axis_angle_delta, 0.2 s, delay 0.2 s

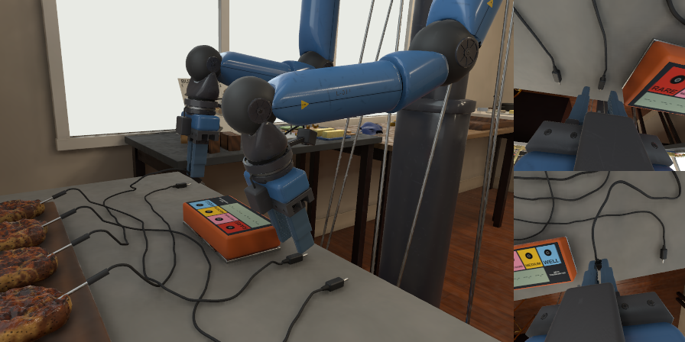R 425 -215 927, 10 -2 -99, -7 -100 2, 11. L 416 95 886, -39 2 -92, -6 -100 0, 36. Base. Camera 797 496 1132, -58 -77 -25, -80 60 2

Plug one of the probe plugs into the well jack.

right position: 2.8 7.0 1.5; rotation: -0.07 -1.00 0.00 27.0; gripper: 0.0
left position: 0.0 0.0 0.0
base: 0.0 0.0 0.0
